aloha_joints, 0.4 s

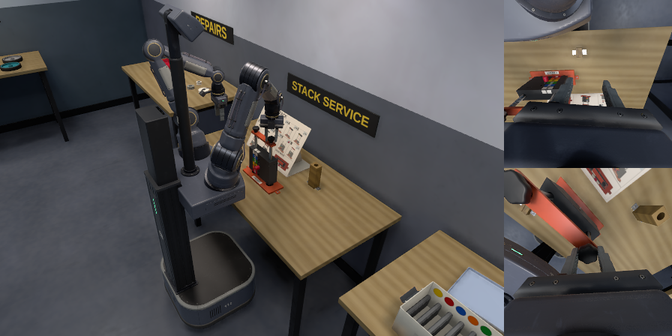R joints -37 28 -11 109 -16 54 166, 387 -64 1016, 0 0 -100, 77 -63 0, 35. L joints -7 -12 5 133 -21 64 -165, 254 219 1060, 0 0 -100, 12 99 0, 56. Torso joints 559. Base. Camera -499 -1262 1897, 44 68 -58, 84 -54 0
[-0.121, -0.209, 0.084, 2.326, -0.361, 1.120, -2.885, 0.51, -0.646, 0.482, -0.196, 1.906, -0.276, 0.942, 2.903, 0.32, 0.559, 0.000, 0.000, 0.000]

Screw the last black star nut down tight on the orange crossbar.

[-0.121, -0.209, 0.085, 2.326, -0.361, 1.120, -2.885, 0.51, -0.627, 0.485, -0.171, 1.906, -0.289, 0.943, 2.803, 0.45, 0.559, 0.000, 0.000, 0.000]
